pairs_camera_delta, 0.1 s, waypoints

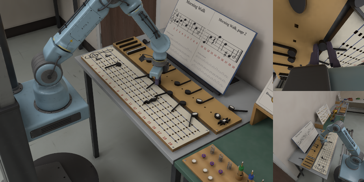R 104 -55 1747, 0 80 61, -35 57 -74, 20. Base. Camera 1038, -1 -79 -61

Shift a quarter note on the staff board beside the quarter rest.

position x=-1 y=-12 z=-11 rotation rx=+0.0 ry=-0.4 rz=-0.3 grip=-5 | base forward=+0 left=+1 turn_left=+0.0
